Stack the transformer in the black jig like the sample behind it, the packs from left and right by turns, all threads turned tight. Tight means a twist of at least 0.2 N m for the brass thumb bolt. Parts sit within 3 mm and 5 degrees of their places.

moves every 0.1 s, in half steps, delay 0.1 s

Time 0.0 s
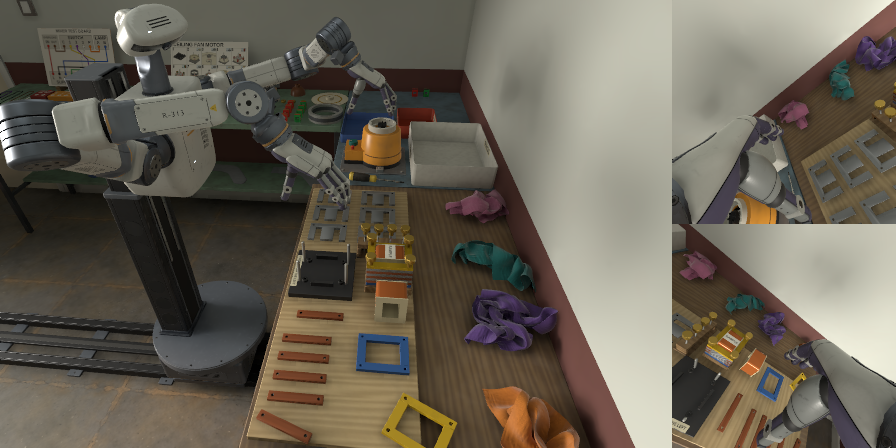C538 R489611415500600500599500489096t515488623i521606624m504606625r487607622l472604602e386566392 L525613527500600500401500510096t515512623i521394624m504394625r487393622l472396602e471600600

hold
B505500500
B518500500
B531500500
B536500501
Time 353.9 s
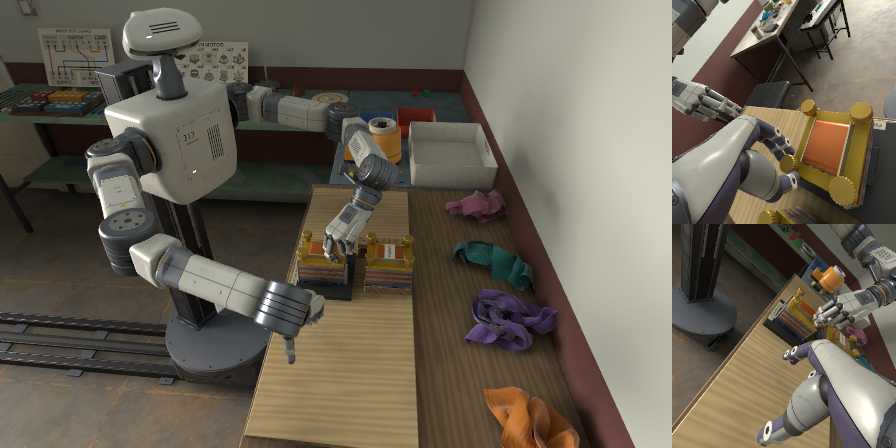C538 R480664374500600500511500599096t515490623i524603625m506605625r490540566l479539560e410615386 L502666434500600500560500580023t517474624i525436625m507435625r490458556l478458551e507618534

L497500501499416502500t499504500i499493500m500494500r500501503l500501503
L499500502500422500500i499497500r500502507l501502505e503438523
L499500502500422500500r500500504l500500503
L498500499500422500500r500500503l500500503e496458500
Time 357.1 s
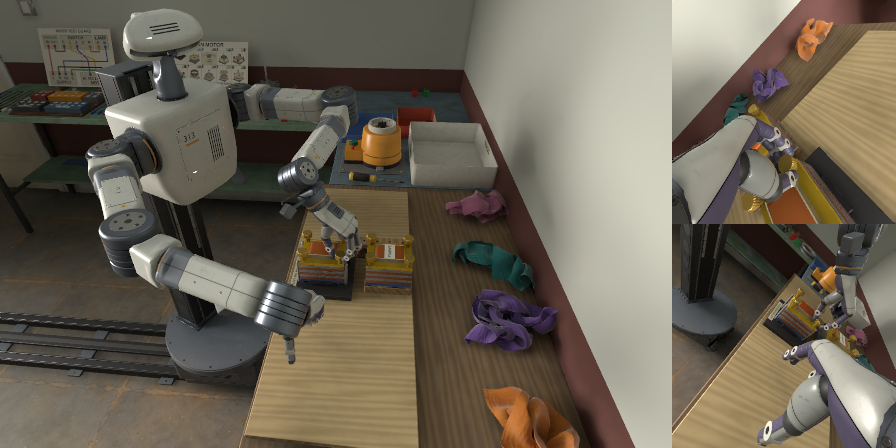C538 R480664374500600500511500599096t515490623i524603625m506605625r490540566l479539560e410615386 L502667435500600500413500549017t516470624i524438625m505438625r490460559l479460554e505609528

L500500500499594502500
L500500500498592499500t501471488r500499498l500499498
L501500498498588499500
L501500498500584500500
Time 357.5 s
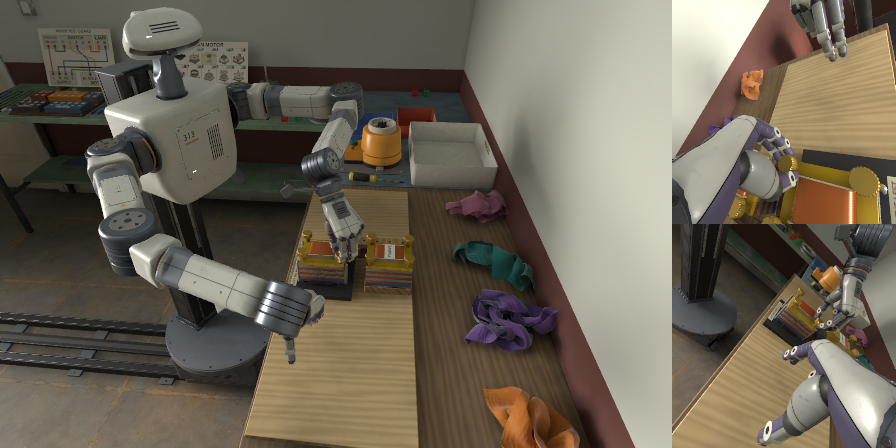C538 R480664374500600500511500599096t515490623i524603625m506605625r490540566l479539560e410614386 L502667435500600500454500589017t516470624i524438625m505438625r490458557l478459552e508611538

L501500498500582500500
L501500498500582500500
L501500498500584500500
L501500498500590500500t499470488m501514494r499499500
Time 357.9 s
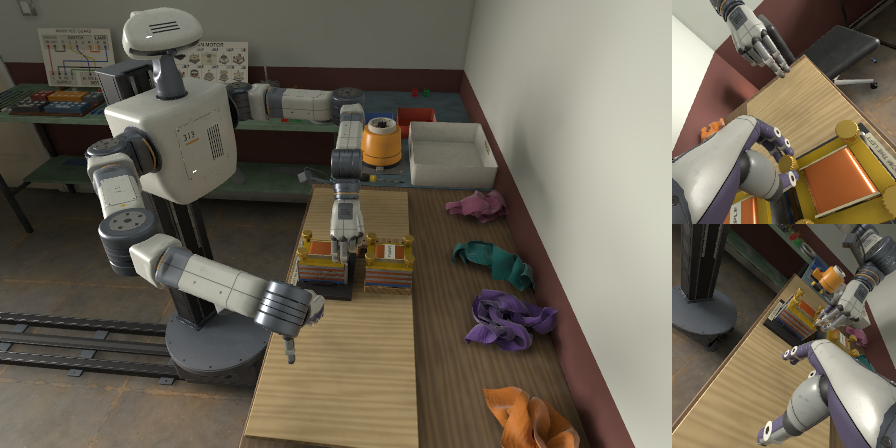C538 R480664374500600500511500599096t515490623i524603625m506605625r490540566l479539560e410614386 L502667435500600500511500599017t516470624i524438625m505439625r490458556l478458551e509616540

L501500498500596500500e481532441
L501500498500596500500
L499500497500596500500
L498500499500596500500
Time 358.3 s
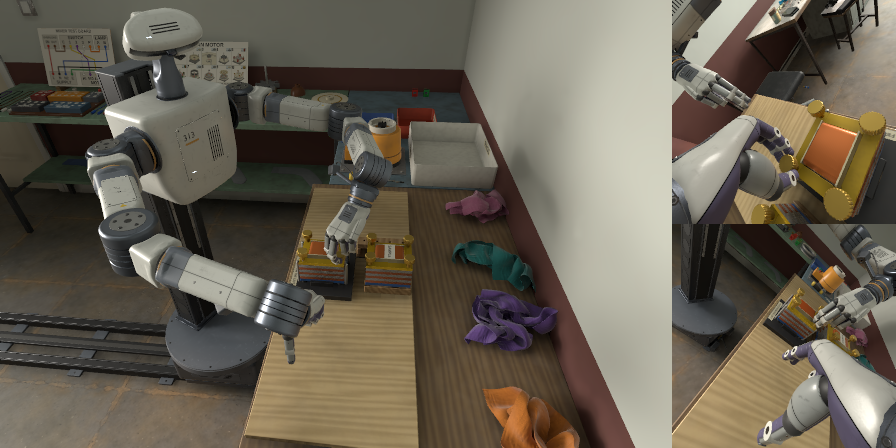C538 R480664374500600500511500599096t515490623i524603625m506605625r490540566l479539560e410614386 L502667435500600499575501567017t517470624i524438626m506439625r489457556l478458551e504624525

L498500499502550501500t498484495i499509497m500507497e473486444
L501500498503472499500t499500500i500501500m500501500
L500500500503414499500t499502500i500498500m500497500
L501500503500392500500t500503500i499495500m500496500
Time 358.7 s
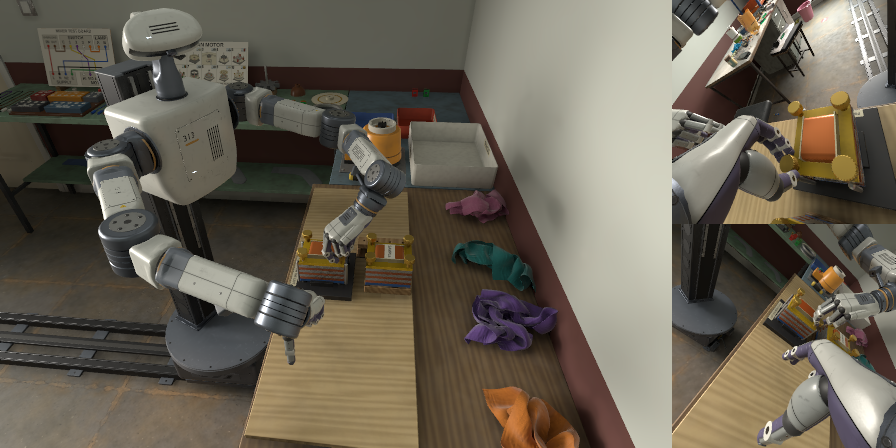C538 R480664374500600500511500599096t515490623i524603625m506605625r490540566l479539560e410614386 L502667434500600500587500550019t518471624i525438626m507438626r489457556l478458551e502622521

L500502500500394500500t501507499i500491499m500491499r500501502l500501501e531464587
L498500499500406500500t500506500i499491500m500491500r501503503l501503503
L496498500499414502500t498504500i500495500m500494500r500502506l501502505
L497500501499420502500m500499500r500501504
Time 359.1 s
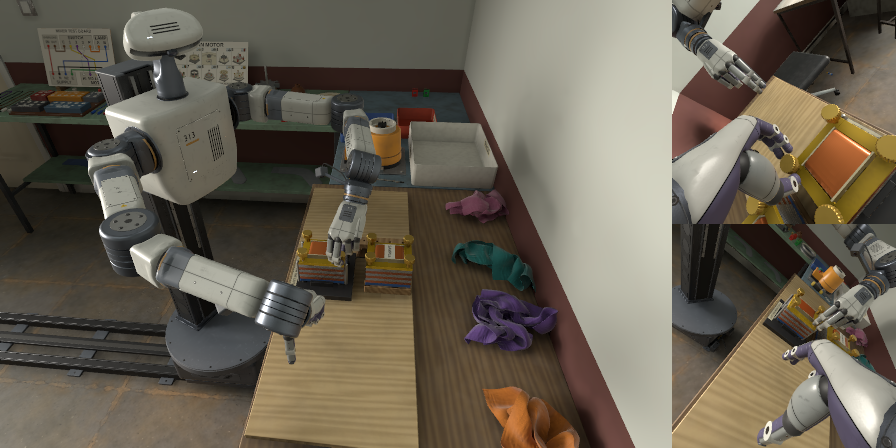C538 R480664374500600500511500599096t515490623i524603625m506605625r490540566l479539560e410615386 L502667434500600500525500597035t517478624i524428625m507429625r490459558l478460553e509614540

L499502502500422500500t499499500i500501500r500500503e499462506
L500502500500420500500r500500502l500499503e497478492
L498500499500416500500r500500502
L499498497500410500500r500500502l500500502
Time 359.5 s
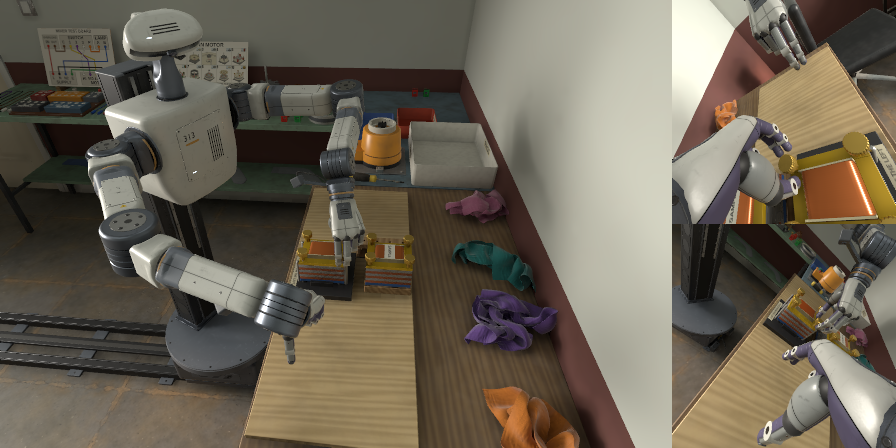C538 R480664374500600500511500599096t515490623i524603625m506605625r490540566l479539560e410614386 L502667435500600500469500595035t515478624i524428626m507429625r490460562l478460557e508609539

L499500497500404500500r500500502l500500501
L501500498500394500500r500500502e476490427
L501500498500388500500r500500502l501500501
L500500500500384500500e459498407
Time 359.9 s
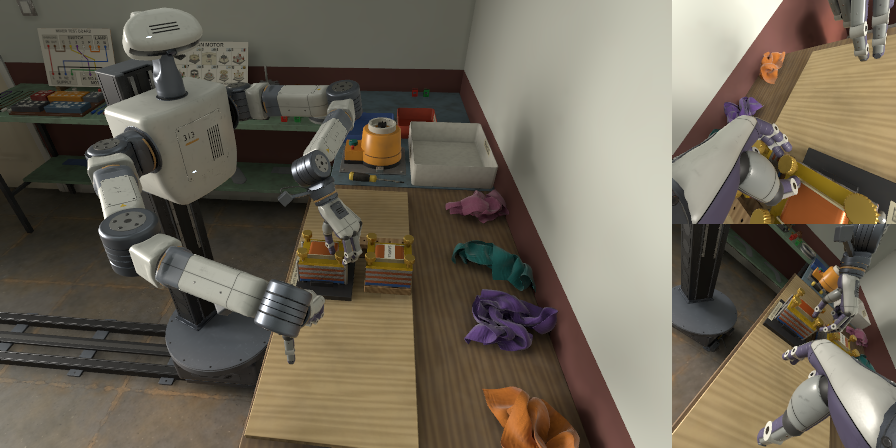C538 R480664374500600500511500599096t515490623i524603625m506605625r490540566l479539560e410614386 L502667435500600499421500561034t516478624i524428626m507429625r490460565l478460558e505607530

L500500500502386501500
L500500500502386501500l500501501e447514405
L498502499502386501500
L497502501502386501500
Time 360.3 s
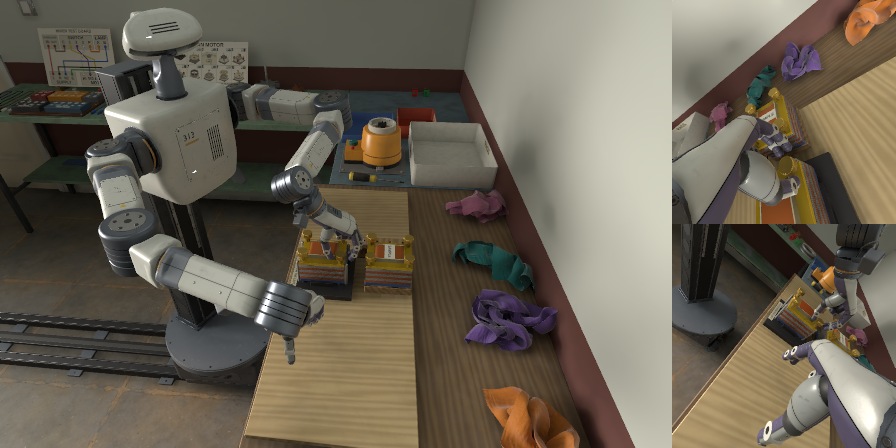C538 R480664374500600500511500599096t515490623i524603625m506605625r490540566l479539560e410614386 L502666434500600499401500484034t516478624i524428626m507429625r490460566l479461559e497608511

L497502501502400501500t499496500i500505500m500505500e443520432
L497500501502440501500
L500498500500476500500t500496500i500506500m500505500
L499500502500494500500t500496500i500506500m500505500
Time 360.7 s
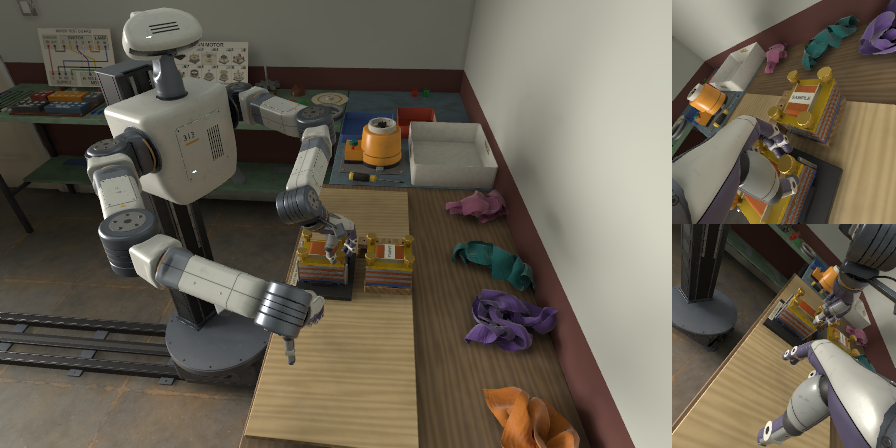C538 R480664374500600500511500599096t515490623i524603625m506605625r490540566l479539560e410614386 L502667434500600500432500427028t515475624i524432626m507432625r490460566l478461560e486612498

Lt500496500i500506500m500505500
Lt500496500i500506500m500505500
L501500498i499503499m500502499
Lt501486496i498508497m499507497r500500498l501499498
